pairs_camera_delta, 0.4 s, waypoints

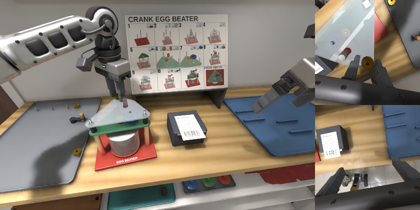R 293 -1 319, -7 55 83, 98 -12 16, 110. L -133 -33 445, 0 80 60, -79 -37 49, 35. Base. Camera 419, 0 -80 -60

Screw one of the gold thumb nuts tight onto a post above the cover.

R: position x=+0 y=+0 z=+0 | L: position x=+0 y=-1 z=+0 rotation rx=+0.0 ry=-27.2 rz=-20.5 | base forward=+0 left=+0 turn_left=+0.0
